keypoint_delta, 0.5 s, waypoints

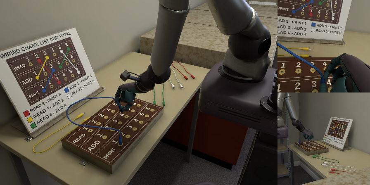R -70 506 704, -32 93 -17, -50 -1 87, 0, tips 17 36 107, 19 58 108, 7 45 64, -11 43 56, -22 42 51. Base. Camera 612, 0 52 85, 100 0 0

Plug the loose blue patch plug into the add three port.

R525546542461458444460458432t502517490i502485491m500500500r500500500l500500500 B500500500
